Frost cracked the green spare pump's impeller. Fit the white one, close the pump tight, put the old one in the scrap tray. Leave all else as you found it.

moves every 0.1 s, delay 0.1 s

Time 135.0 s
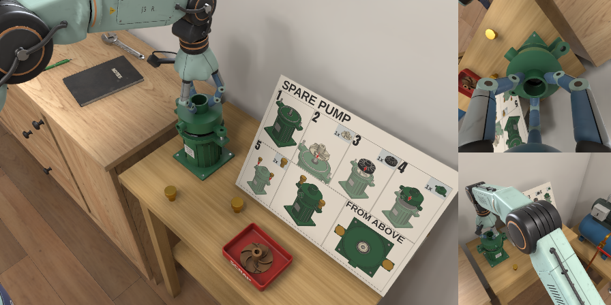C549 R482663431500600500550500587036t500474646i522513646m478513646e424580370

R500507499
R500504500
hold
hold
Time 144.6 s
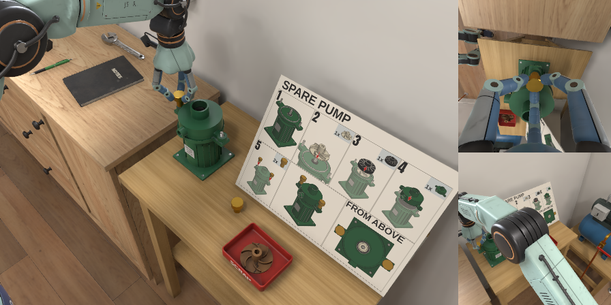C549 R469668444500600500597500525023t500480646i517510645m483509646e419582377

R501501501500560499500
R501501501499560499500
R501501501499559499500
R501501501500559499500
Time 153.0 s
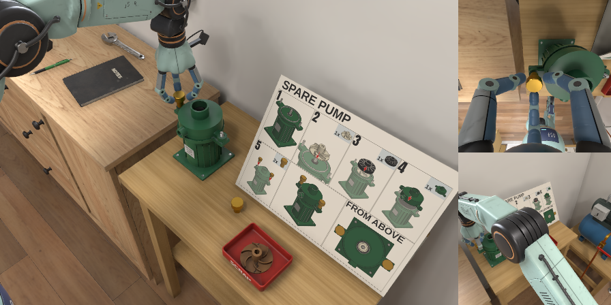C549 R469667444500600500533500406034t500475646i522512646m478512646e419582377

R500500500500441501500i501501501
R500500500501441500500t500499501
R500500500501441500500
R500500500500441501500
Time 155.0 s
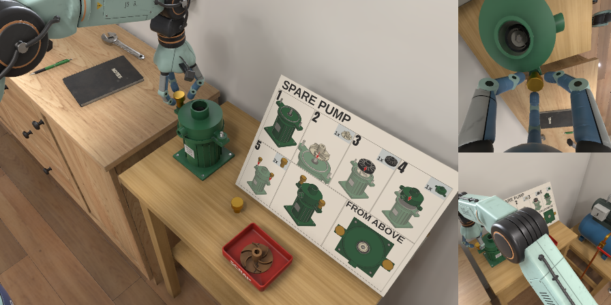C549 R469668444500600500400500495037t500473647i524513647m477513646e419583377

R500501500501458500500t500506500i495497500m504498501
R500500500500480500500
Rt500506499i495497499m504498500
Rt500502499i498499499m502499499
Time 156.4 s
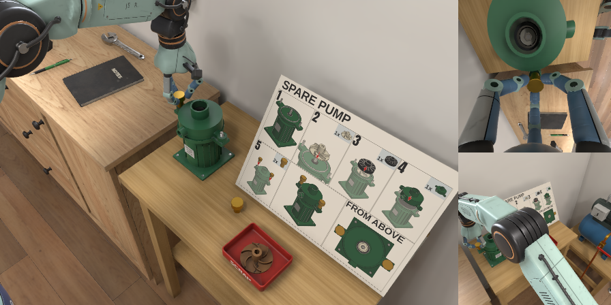C549 R469668444500600500400500498023t500481646i518509646m483511646e419583377

R500499501499559500500t500519490i473487483m524485484
R500499501500559500500
R500499501500560499500m523485485
R500499501500560499500
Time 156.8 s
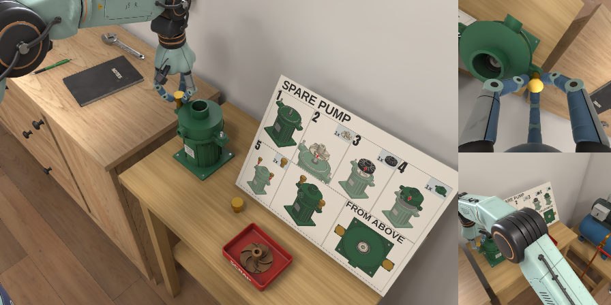C549 R469668443500600500436500577023t500481646i519509646m483510646e419583377

R500499501500559500500
R500499501500560500500
R500499501500560499500
R501499501500559499500
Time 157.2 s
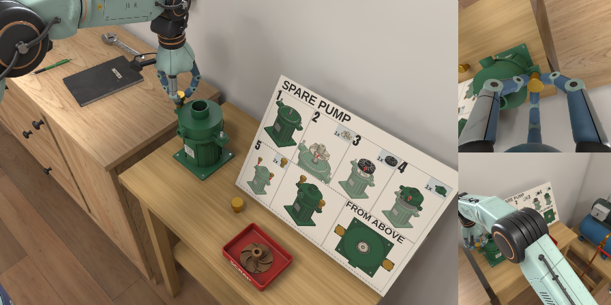C549 R469668443500600500521500598023t500481646i518509646m483510646e419583377

R501499501500559500500
R501499501500559500500
R501499501500559499500
R501498501500560499500
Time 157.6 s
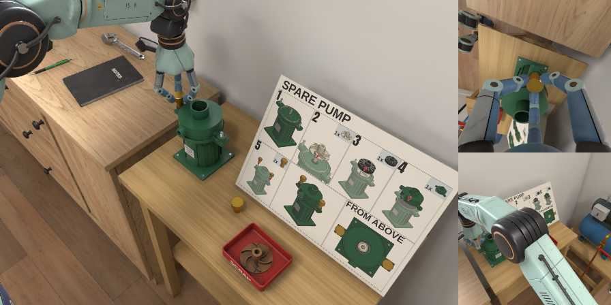C549 R469668443499600500589501546023t500481646i518509646m483509646e419583377

R501498501500560499500t500520489i473489484m524487485
R501499501500559499500
R501499500500559499500
R501498500500560500500
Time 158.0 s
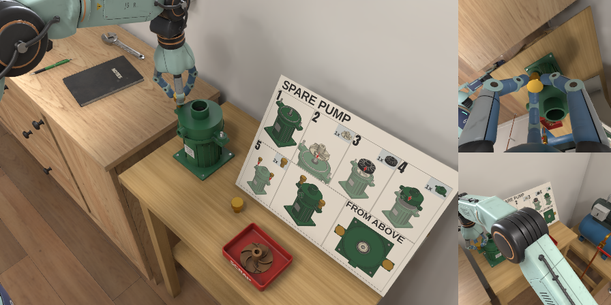C549 R469668444500600500592500460023t500481646i517509646m482509646e419582377

R502498500500559500500
R501498500499556500500
R501498500499541499500t500510495i486493493m513493493
R501498500500519499500t500499500i500499500m501500500
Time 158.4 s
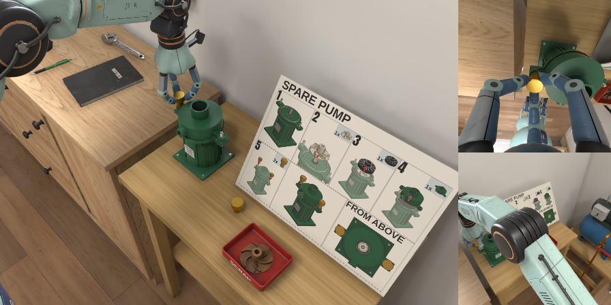C549 R469668444500600500528500404023t500481646i517510646m482510646e419583377

R501497499500505500500t500498500i502501500m499501500
Rt500496500i503502500m497502500
R500500500500500500500t500497500i503502500
hold
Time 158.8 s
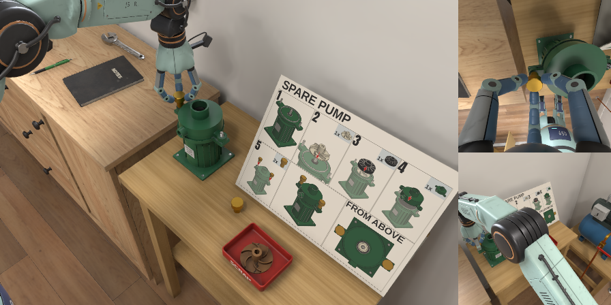C549 R469668444500600500511500401029t500478646i519511646m479511647e419583377

Ri502501500
Rt500498500m499501500
R500500500500496500500i501501500
R500500500500478500500t500498500i501501500
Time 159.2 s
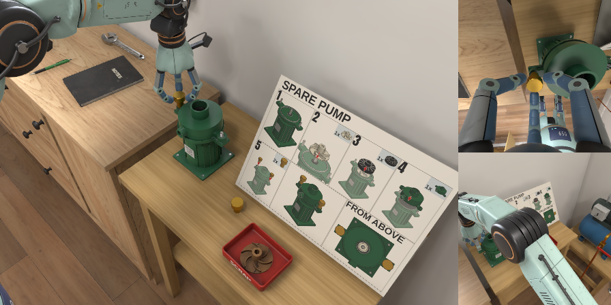C549 R469668444500600500512500401034t500475646i522512646m478513646e419582377

R500500500500458500500
R500500500500447501500
R500500500500443501500
R500500500501441501500
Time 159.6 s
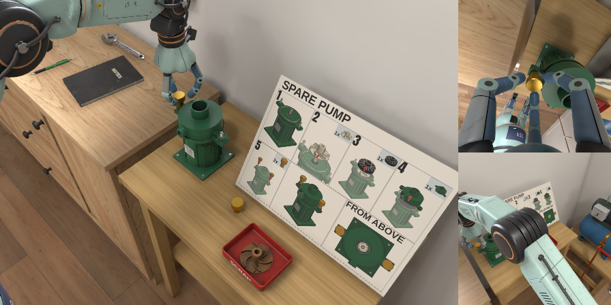C549 R469668444500600500569500427036t500474646i523513646m477513646e419583377

R500500500501441500500
R500500500500441500500
R500500500500440501500
R500500500500441501500
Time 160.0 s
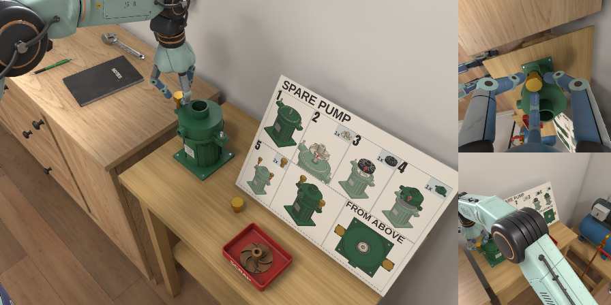C549 R469668444500600500600500508036t500474646i523513646m477513646e419582377

R500500500500441500500
R500500500501440500500
R500500500500440501500
R500500500500441501500
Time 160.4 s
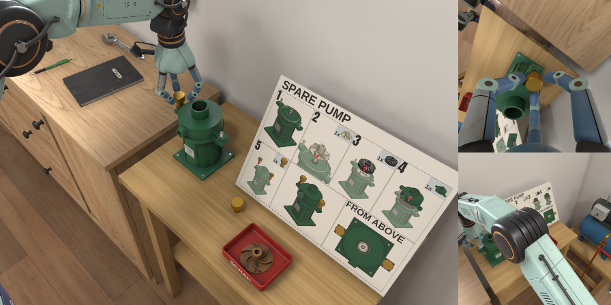C549 R469668444500600500557500582036t500474646i523513646m477513646e419582377

R500500500500440500500
R500499500500441500500
R500500500500441501500
R500501500500441501500
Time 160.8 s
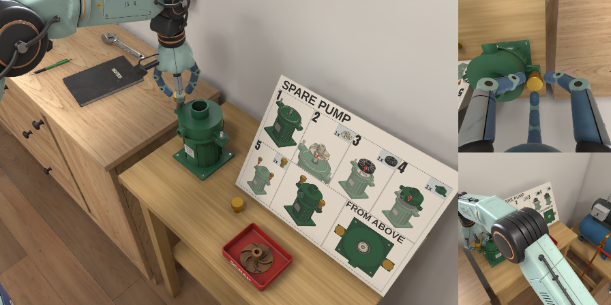C549 R469668444500600500471500596036t500474646i523513646m477513646e419582377

R500500500501441500500
R500499500501441500500
R500500500500440500500
R500501500500440500500
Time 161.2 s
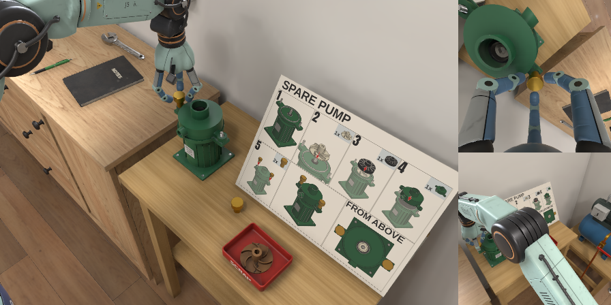C549 R469668444500600500408500538036t500474646i523513646m477513646e419582377

R500500500500440501500
R500500500500444501500
R500501500501450500500t500504500i496498500m504498500
R500501500501469500500
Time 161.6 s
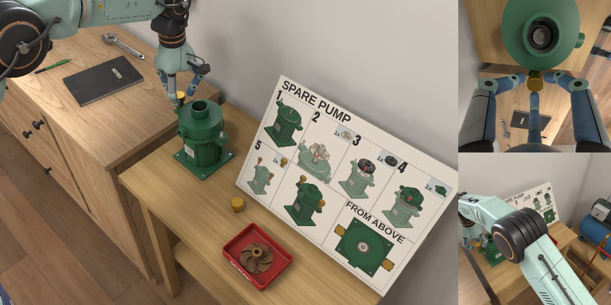C549 R469668444500600500411500455036t500474646i523513646m477513646e419583377

R500500500500489500500m504498500
Rt500504500i496498500m504498500
Rt500503501i496498500m501500500
R500500500500500500500t500499500i499499499m501499499
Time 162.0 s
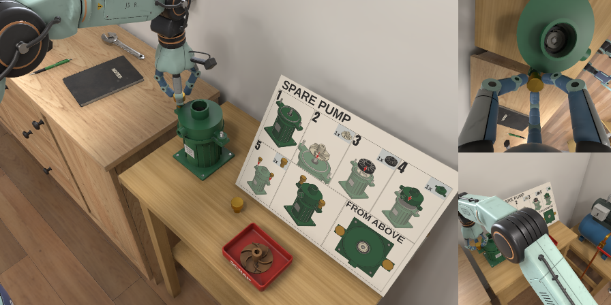C549 R469668444500600500420500440027t500479646i519511647m481511647e419583377

Rt500506497i489494495m511493495
R500500500t500513493i482489489m519489489
R500500500500504500500t500513494i482489490m519489490
R500499500500522500500i482490490
R501499500500542499500t500513494i481490490
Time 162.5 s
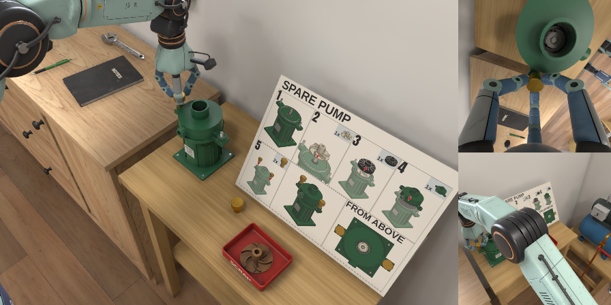C549 R469668444500600500419500441024t500480645i518510646m483510646e419583377

R501499500500553499500t500514494i480489489m519489489
R500499500500558500500t500516492i477488486m522487486
R500499500500559500500t500518491i475486484m524486484
R500499500499560500500
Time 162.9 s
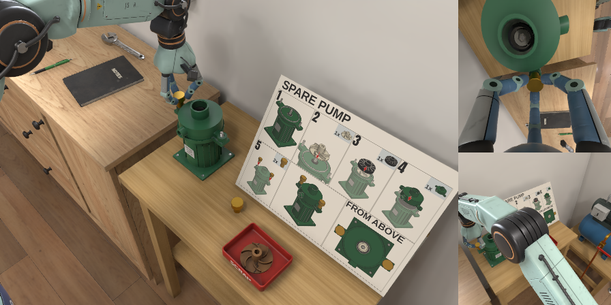C549 R469668444500600500401500510024t500480645i518510646m483510646e419582377

R500499500499560500500m524485485
R500499500500559499500i474487484
R500499500500559499500
R500499500500560500500
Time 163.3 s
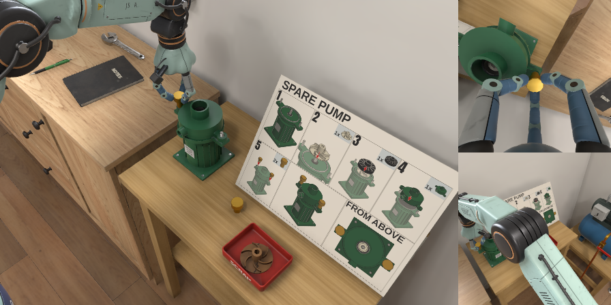C549 R469668444500600500445500584023t500480645i518509646m484510645e419582377

R500499501500560500500
R500499501499559500500
R500499501500560500500
R500499501500560499500
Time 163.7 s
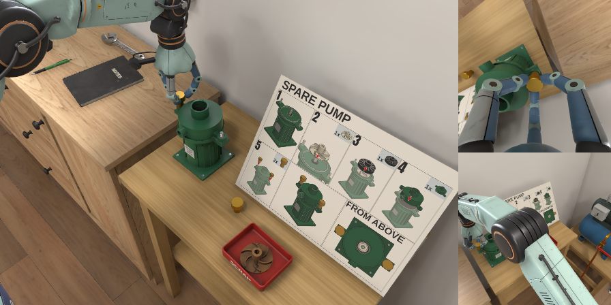C549 R469668444500600500530500595023t500480646i518509646m483509646e419583377

R500499500500559499500
R501499501500560500500
R501499501500560500500
R501498501500559500500
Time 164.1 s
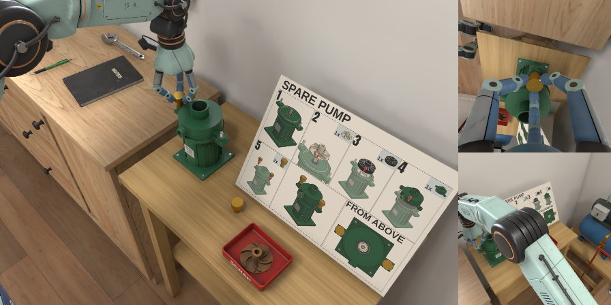C549 R469668444500600500593500536023t500480646i517509646m483509646e419583377

R500498501500559499500t500519490i476488485
R500499501499560499500
R501499501500560499500
R501498500500559499500
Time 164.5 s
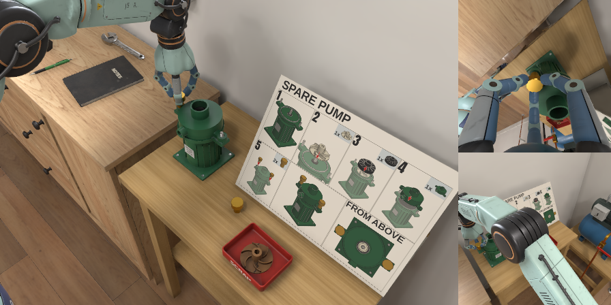C549 R469668444500600500586500450023t500480646i517510646m482509646e419583377

R501498500500557500500
R501498501500551500500t500514494i481490490m520489489
R501498501500531499500t500505498i493496497m507496497
R500497500500511499500t500499500i501500500m499500500
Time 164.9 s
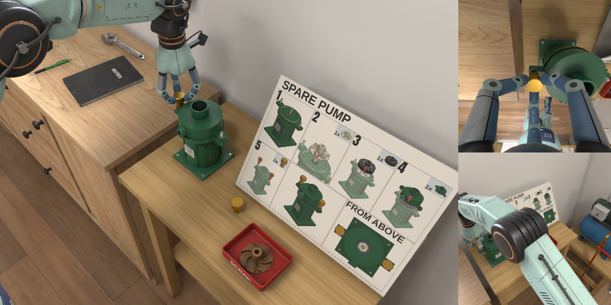C549 R469668444499600500521500402023t500480645i517510646m482509646e419583377

Rt500497500i503501500m498501500
Rt500496500i503502500m497501500
R500500500m498501499
Rt500499500i501501500
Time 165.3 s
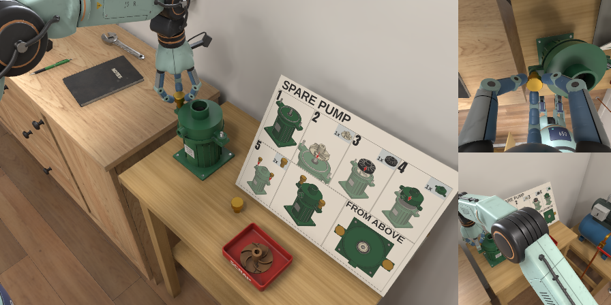C549 R469667444500600500511500401030t500477646i520511646m479511647e418582377

Rt500499500i502501500m498501500
R500500500m499502500
R500500500500488500500t500498500i502501500
R500500500500467501500
R500500500500451501500
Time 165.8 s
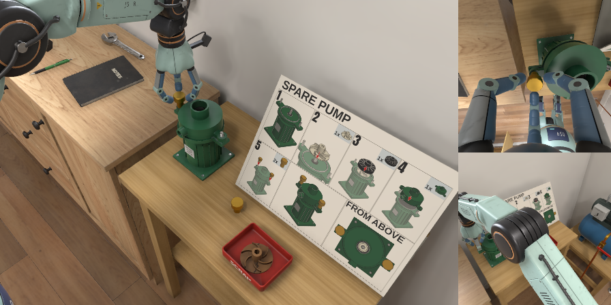C549 R469668444500600500518500402035t500475646i522513646m477513646e419582377

R500500500500444500500
R500500500501442500500
R500500500501440501500
R500500500500441501500
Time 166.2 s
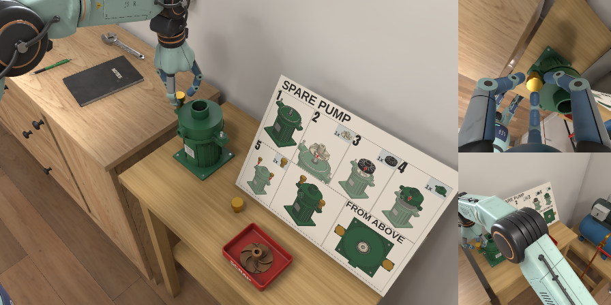C549 R469668444500600500583500444036t500474646i523513646m477513646e418582377

R500500500500440500500
R500500500500441500500
R500500500500440501500
R500500500500441501500
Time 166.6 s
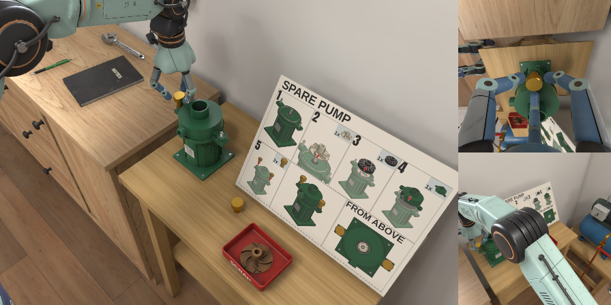C549 R469668444500600500595500530036t500474646i523513646m477513646e418582377

R501500500501440500500
R500500500501441500500
R500500500500440501500
R500500500500440501500
